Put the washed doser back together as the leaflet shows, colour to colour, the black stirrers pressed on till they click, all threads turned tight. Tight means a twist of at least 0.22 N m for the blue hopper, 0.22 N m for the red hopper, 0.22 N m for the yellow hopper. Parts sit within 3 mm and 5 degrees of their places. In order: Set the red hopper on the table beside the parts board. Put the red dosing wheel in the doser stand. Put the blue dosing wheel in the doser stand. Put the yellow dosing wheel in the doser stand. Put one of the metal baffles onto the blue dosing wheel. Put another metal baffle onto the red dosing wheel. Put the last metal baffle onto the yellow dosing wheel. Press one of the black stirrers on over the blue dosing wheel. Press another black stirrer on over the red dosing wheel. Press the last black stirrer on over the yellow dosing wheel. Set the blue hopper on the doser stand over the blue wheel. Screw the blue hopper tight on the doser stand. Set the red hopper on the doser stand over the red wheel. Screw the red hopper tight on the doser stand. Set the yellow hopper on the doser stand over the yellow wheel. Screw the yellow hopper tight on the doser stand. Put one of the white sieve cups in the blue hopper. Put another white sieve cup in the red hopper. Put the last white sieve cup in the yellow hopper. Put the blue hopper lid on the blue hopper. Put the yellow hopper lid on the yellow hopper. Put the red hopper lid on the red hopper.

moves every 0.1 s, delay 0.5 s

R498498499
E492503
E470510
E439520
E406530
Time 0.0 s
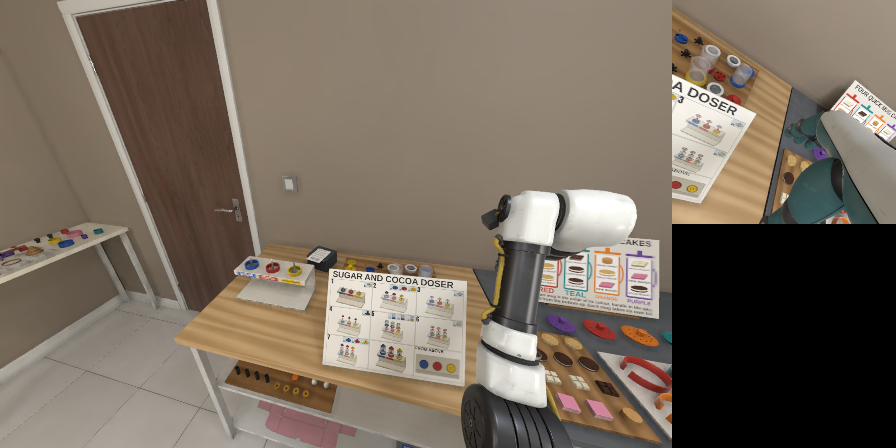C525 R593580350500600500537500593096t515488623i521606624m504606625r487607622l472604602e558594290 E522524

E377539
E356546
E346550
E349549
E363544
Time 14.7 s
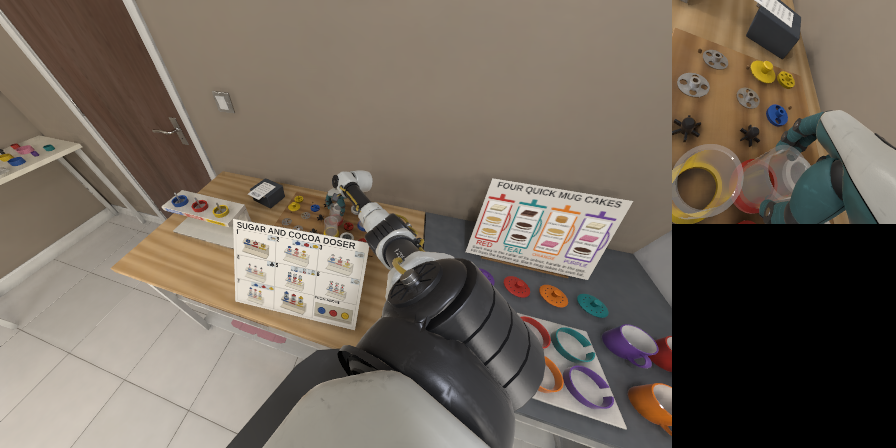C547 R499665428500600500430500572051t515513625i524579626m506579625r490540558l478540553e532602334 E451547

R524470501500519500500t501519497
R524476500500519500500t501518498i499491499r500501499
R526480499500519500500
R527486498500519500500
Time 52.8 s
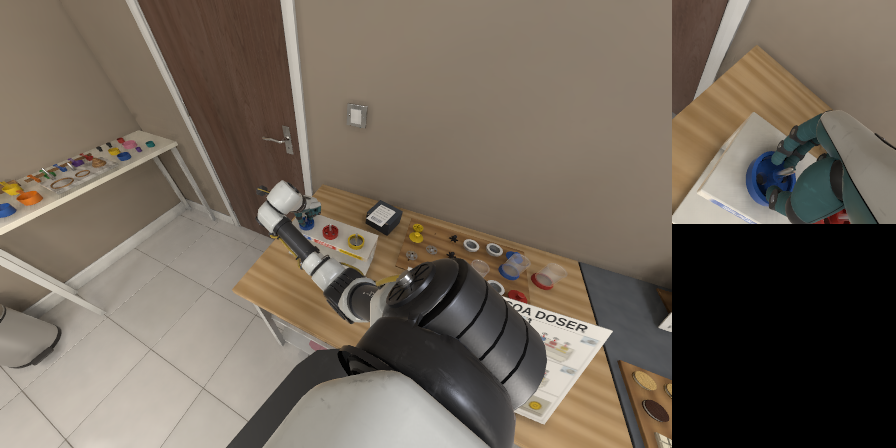C547 R472647395500600500540500592023t514527624i523564626m506567625r490539564l478540558e509622310 E451547

R542466526500502500500
R546470526500502499500
R548475524
R550478523500502500500
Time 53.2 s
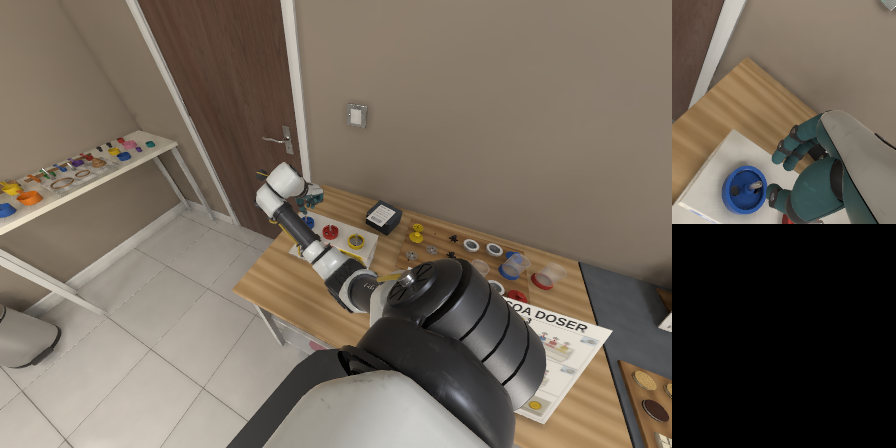C547 R476633397500600500540500592021t515529624i523565625m507566625r490540565l479539559e510619315 E451547

R553485521500502500500
R554494518501503500500
R553507514501504500500
R550519510500504500500
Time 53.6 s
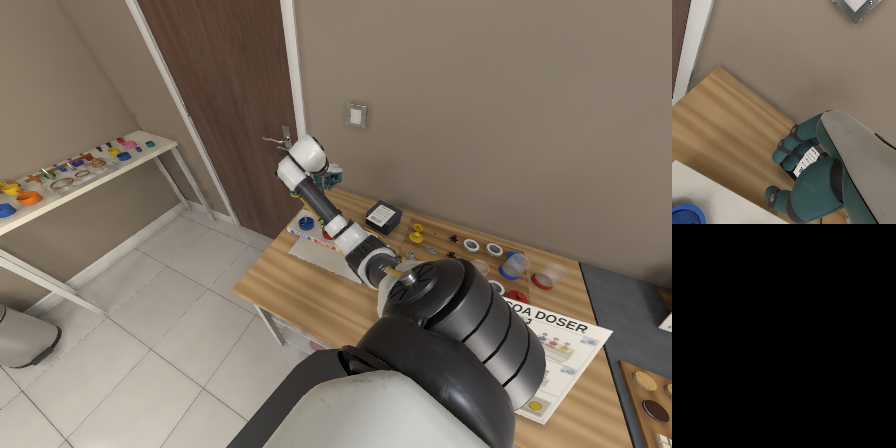C547 R492621408500600500543500590023t515527625i523566626m507566625r490540566l479539560e521612326 E451547

R547530507500504500500
R543536505500504500500
R542540504501504500500
R542540505
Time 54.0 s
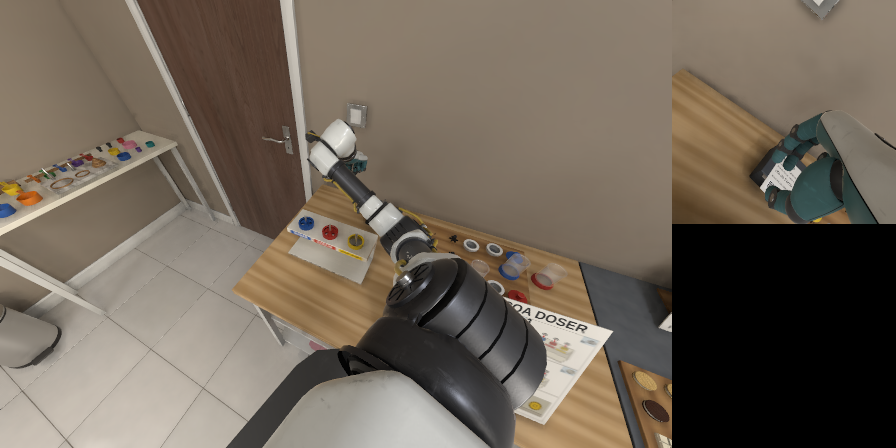C547 R513617417500600500545500589023t515527625i523566626m507566625r490540566l479539560e541602333 E451547

R544539506500502500500
R546537506500501500500
R547534505
R549531503
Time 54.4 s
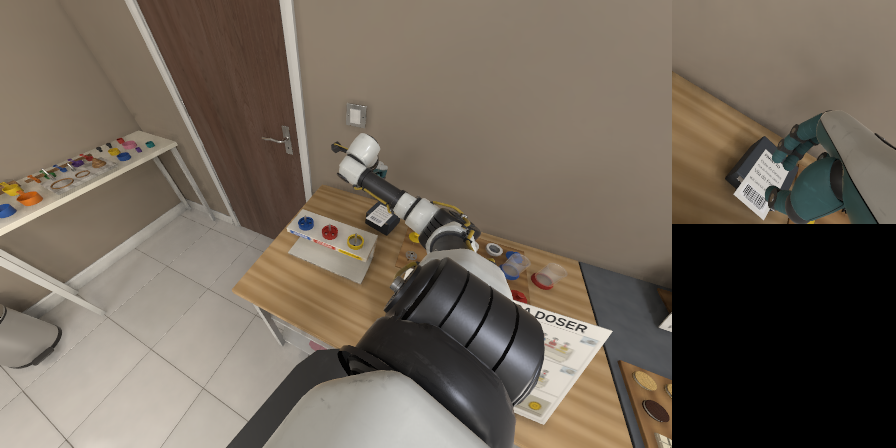C547 R531630420500600499550500586023t515527625i523566626m507566625r490540566l479539560e561594331 E451547

R551529501501499500500
R553527498501498500500
R553526495500497500500
R552524492500496499500
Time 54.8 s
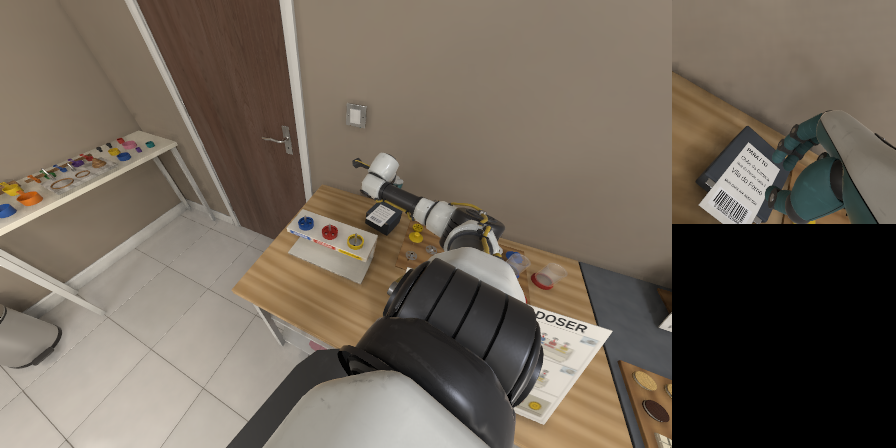C547 R548646423500600500552500585023t515527625i523566626m507566625r490540566l479539560e570590328 E451547

R549524489500495499500
R542524487501494500500
R530521488501494500500
R517517490501495500500
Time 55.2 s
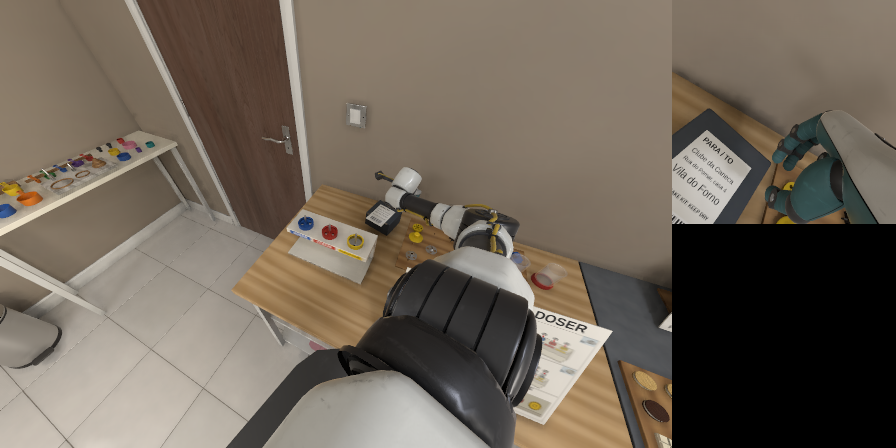C547 R569658424500600500550500586023t515527625i523566626m507566625r490540566l479539560e575587326 E451547

R505509494500497499500
R500504496500498499500
R499501497
hold
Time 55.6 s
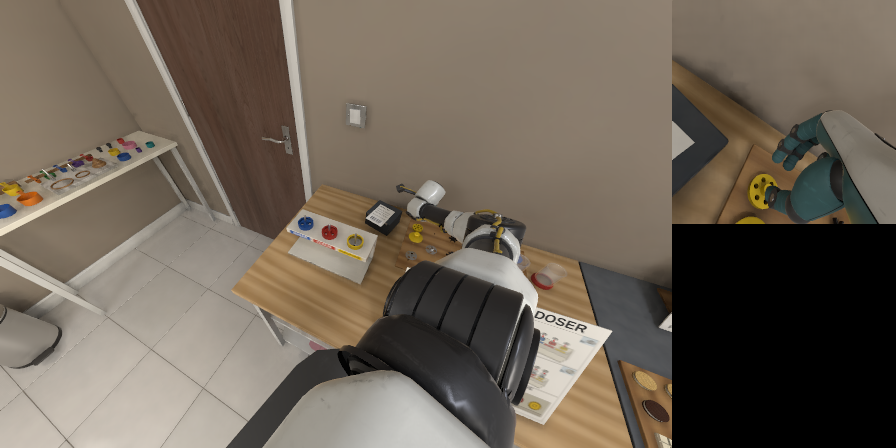C547 R587669421500600500544500590023t515527625i523566626m507566625r490540566l479539560e578588323 E451547

hold
hold
hold
R498497498
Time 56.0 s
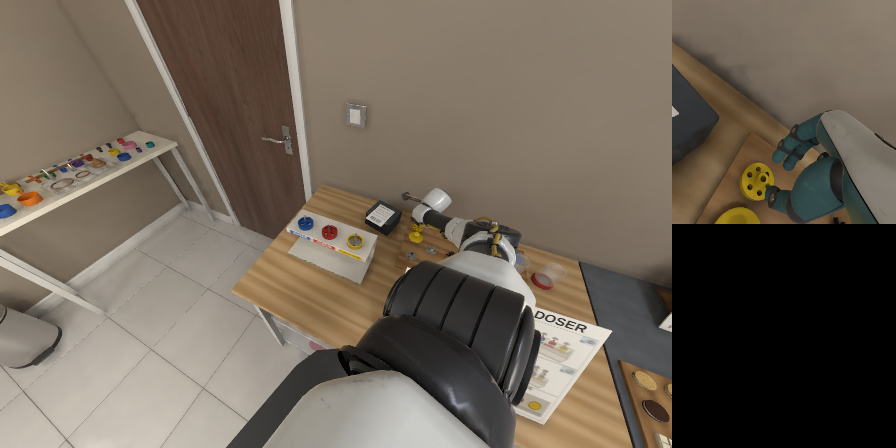C547 R591673420500600500540500592023t515527625i523566626m507566625r490540566l479539560e577592322 E451547

R497496497
R496496497
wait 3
R499500499
R498504499
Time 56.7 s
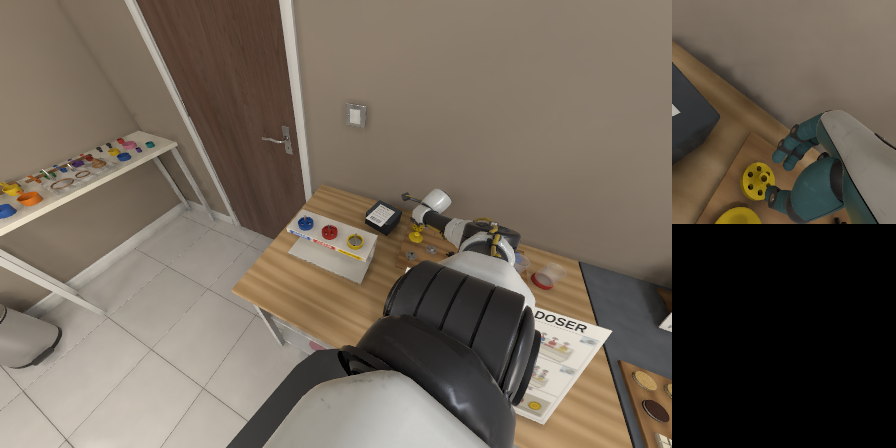C547 R590673420500600500540500592023t515527625i523566626m507566625r490540566l479539560e577592321 E451547

R498509499
R498513498
R498513498
R497511498t500506500i500495500m500495500
R498506498
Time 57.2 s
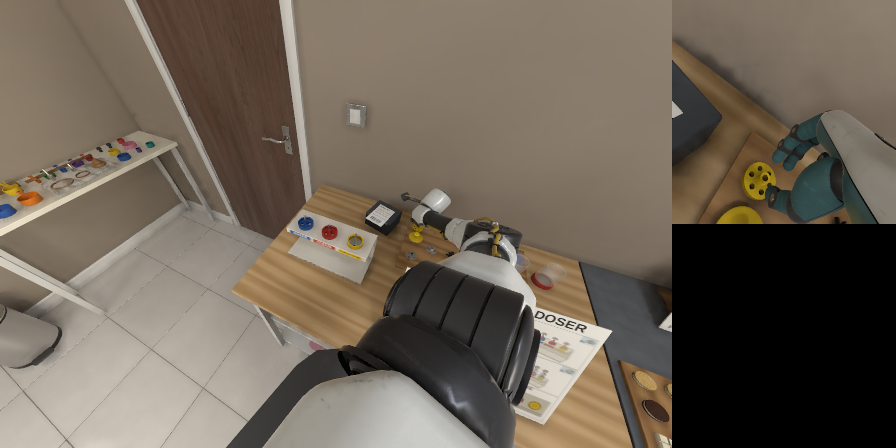C547 R590673419500600500540500592023t515527625i523566626m507566625r490540566l479539560e577592321 E451547

R498502498t500506500i500494500m500495500
Rt500505500i500494500m500495500
Rt500505500i500494500m500495500
Rt500505500i500494500m500495500
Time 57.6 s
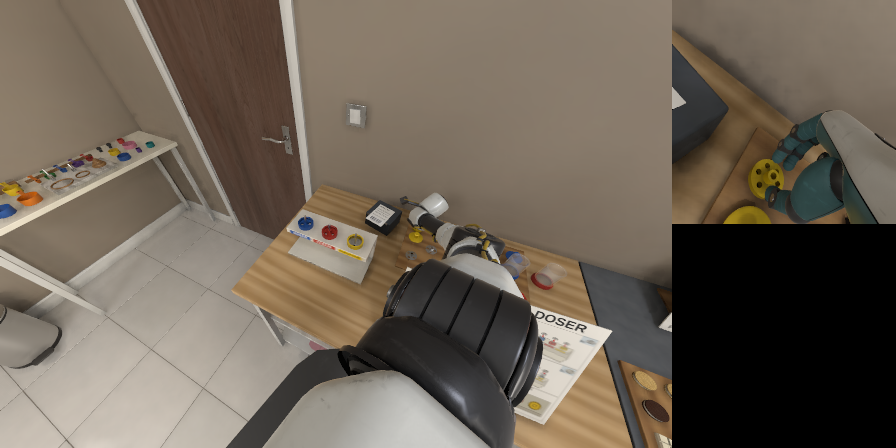C547 R590679420500600500540500592023t515527625i523566626m507566625r490540566l479539560e571598322 E451547

Rt500502499i500498499m500499499
Rt500507497i499497498m499498498r500500499l500500499
Rt501509497i499496498m499497498r500500497l501500497
hold
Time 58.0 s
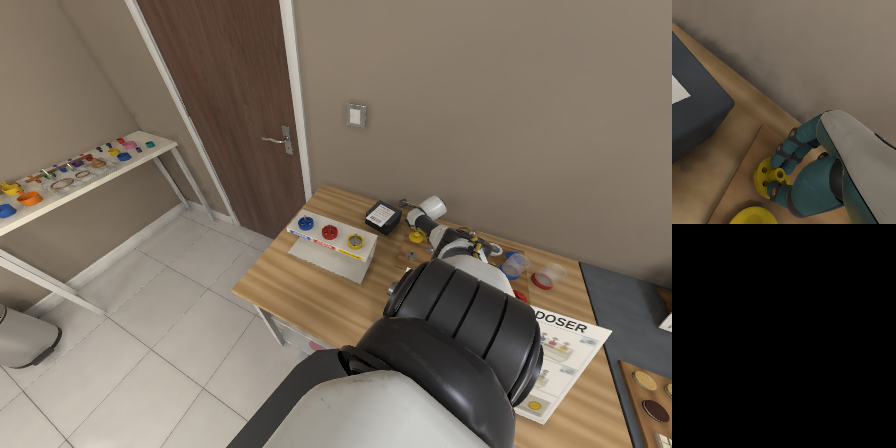C547 R590681420500600500540500592011t515534625i523560626m507560625r490540566l479539560e567600323 E451547

R499495498t501510497i499495498m500495498r500500497
R499491498i499494498r500500497l500500497
R497482500500501500500
R493472503500502500500r500500497
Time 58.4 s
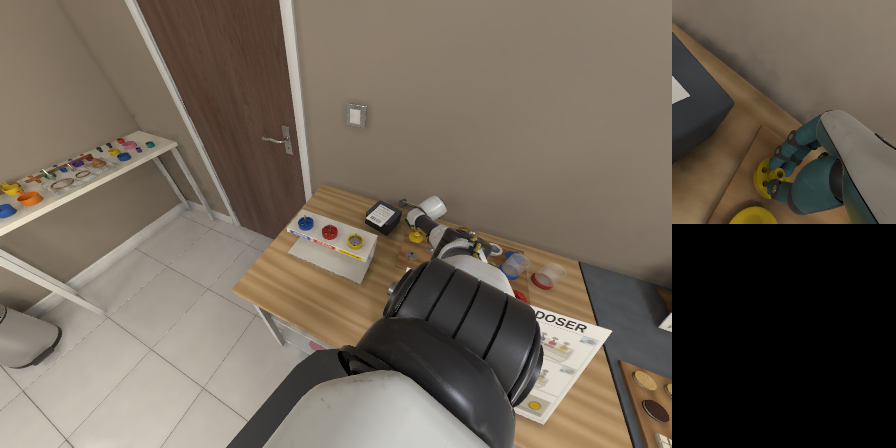C547 R590681420500600500540500592008t515535625i524557626m507558626r490540566l479539560e567600323 E451547

R485462509500503500500r500500497l500501498
R477456513500503500500
R469453515500504500500
R463456513500504500500r499501498l500501498
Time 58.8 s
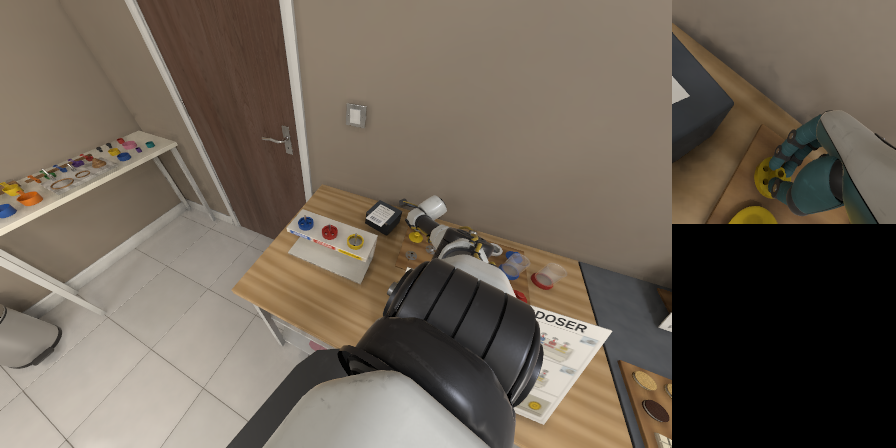C547 R590680420500600500540500592005t515536624i524557625m506558625r491540562l479539557e568600323 E451547

R456461509500504500500
R452466505500504500500
R449469501500504500500r500501499l500501499
R449470498500503500500
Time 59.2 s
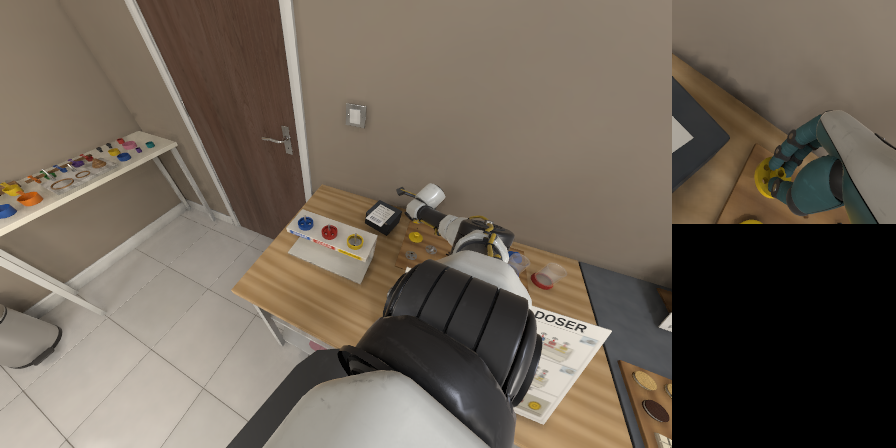C547 R585668423500600500543500590005t515537624i524556625m506557625r491540559l479540554e575591324 E451547

R449469494500503500500
R452467490r500502499
R454464486499502500500
R457463483
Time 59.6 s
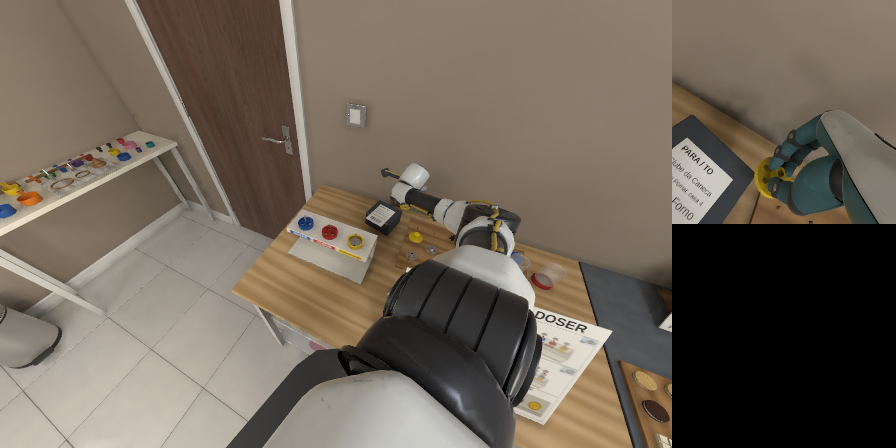C547 R569653428500600500548500588005t515537624i524556625m506557625r490541557l478541552e575585327 E451547

R461462481
R466463481500501500500
R473468484
R479475488
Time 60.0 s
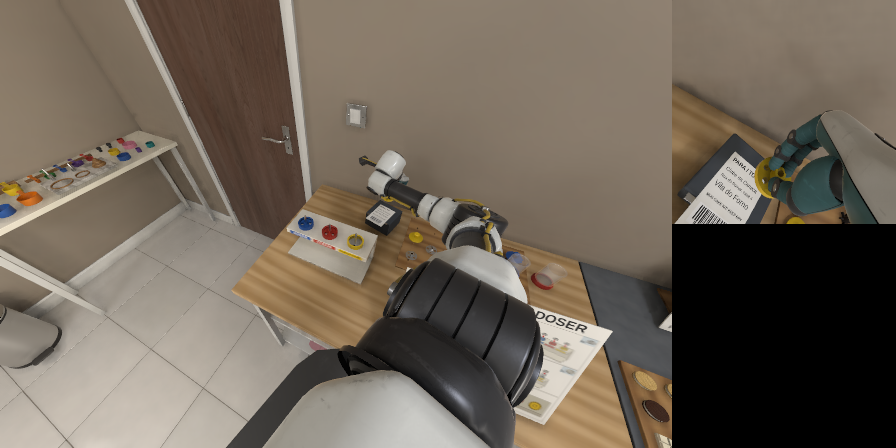C547 R549642426501600501552499585005t515537624i524556625m506557625r490542556l478542551e571588329 E451547

R486483491499499501500
R491489494
R496493497
hold
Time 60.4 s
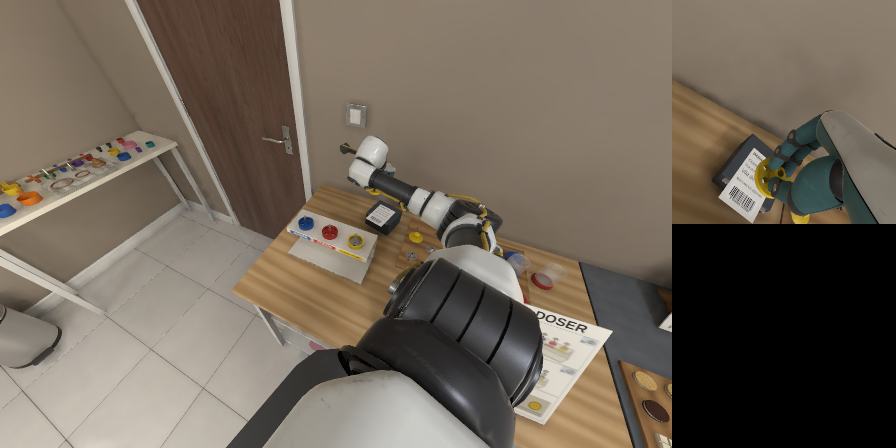C547 R534628419501600501553499584005t515537624i524556625m506557625r490543555l478542551e569587331 E451547

hold
hold
hold
hold
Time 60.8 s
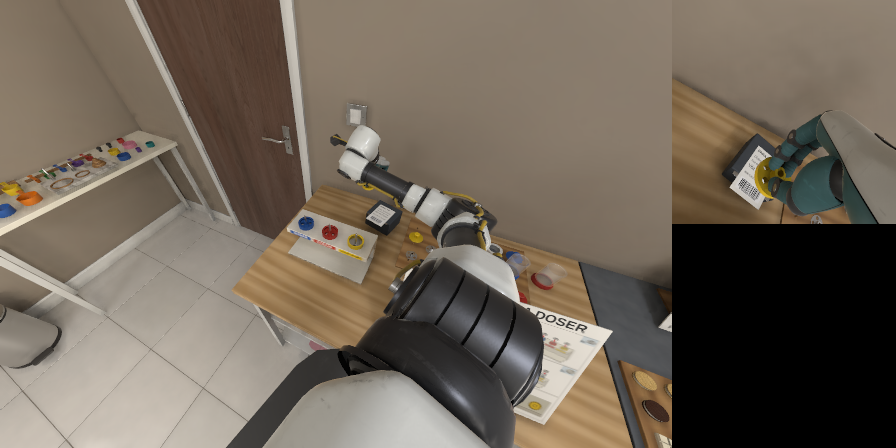C547 R528620416500600500553500585005t515537624i524556625m506557625r490543555l478542551e567587332 E451547

R500500500
hold
R500499499
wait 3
Rt499509497 B497499500
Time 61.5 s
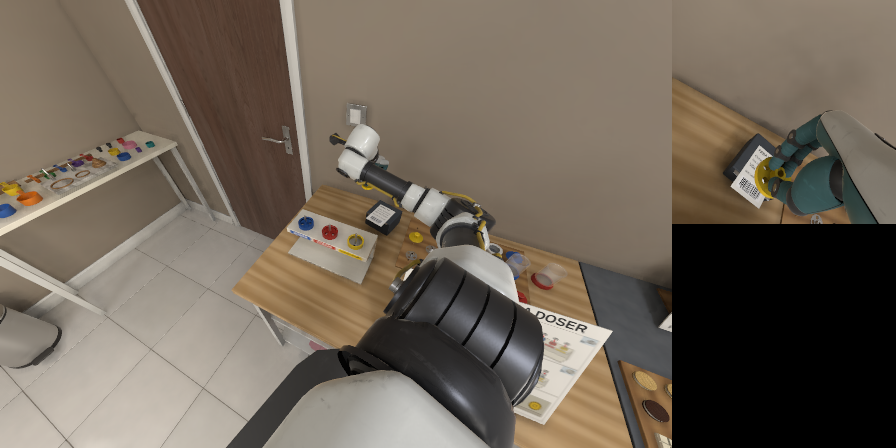C547 R528620416500600500553500585005t515537624i524556625m506557625r490543555l478542551e566588333 E451547

B489497498
B477495496
B466492494
B458490493
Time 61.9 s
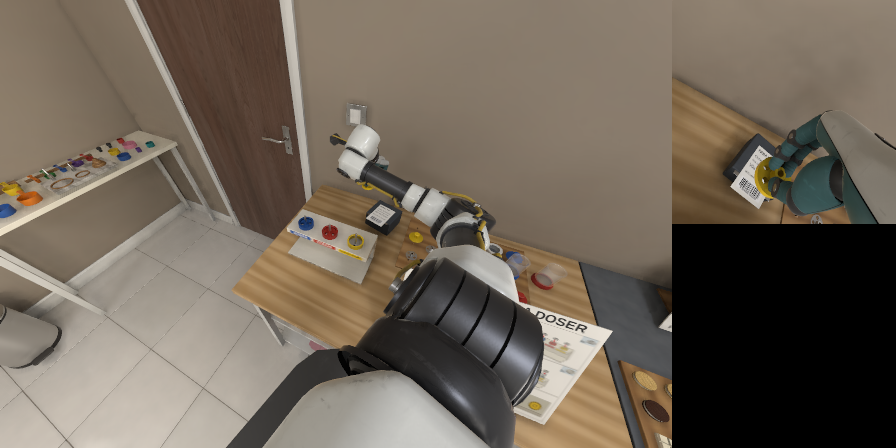C547 R528620416500600500553500585005t515537624i524556625m506557625r490543555l478542551e566588333 E451547

B453488491
B450488491
B452489492
B459490493
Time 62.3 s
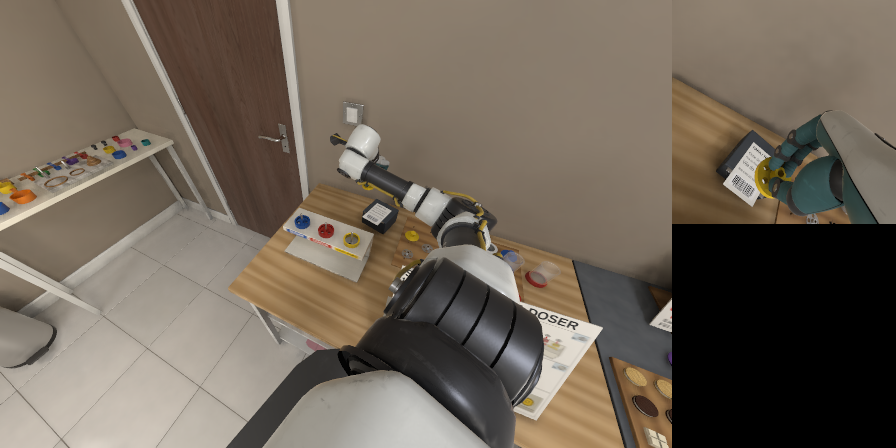C547 R529621415500600500553500585005t515537624i524556625m506557625r490543555l478542551e568587332 E451547

B468492494
B479495496
B490498498
hold
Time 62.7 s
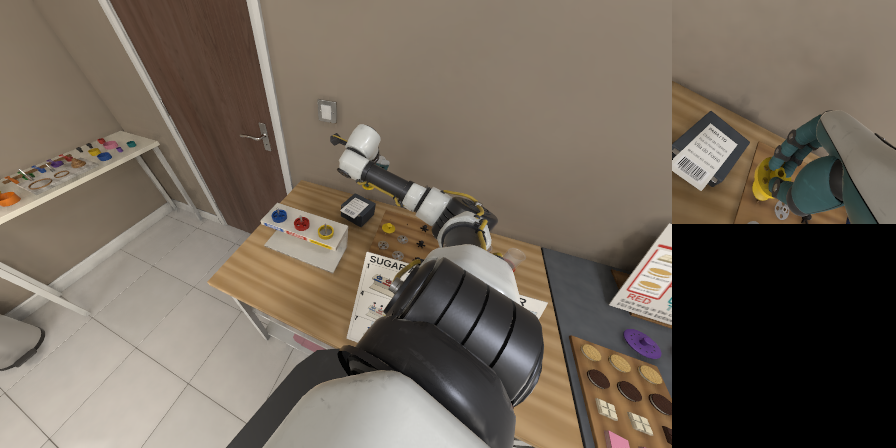C547 R528620416500600500553500585005t515537624i524556625m506557625r490543555l478542551e564587334 E451547

hold
hold
hold
hold
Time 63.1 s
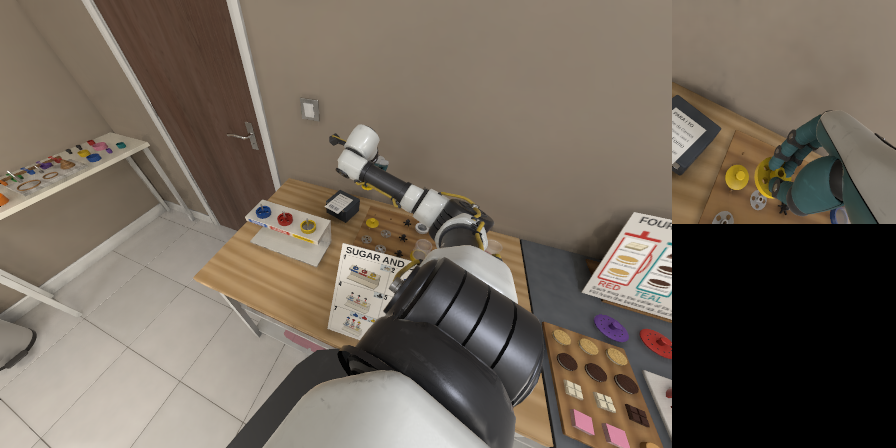C547 R527620416499600500553500585005t515537624i524556625m506557625r490543555l478542551e563588334 E451547

hold
hold
hold
hold
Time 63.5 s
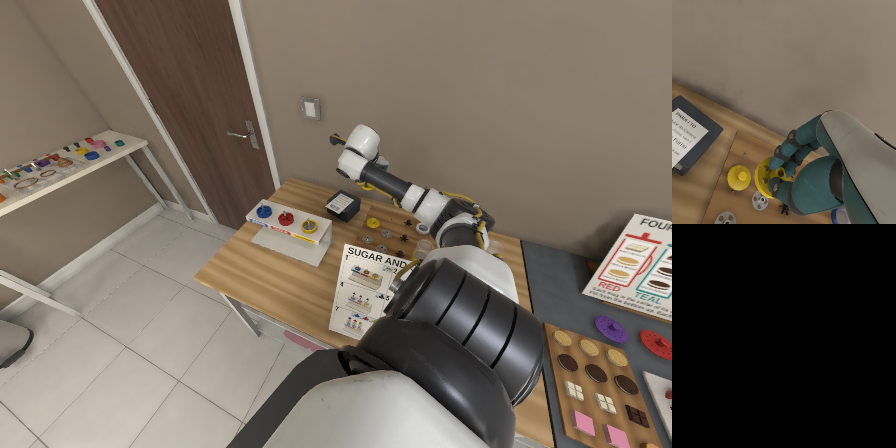C547 R528620416500600500553500585005t515537624i524556625m506557625r490543555l478542551e567588332 E451547

R494494499
R489488500500499500500
R480479501500498500500
R472473501500497499500
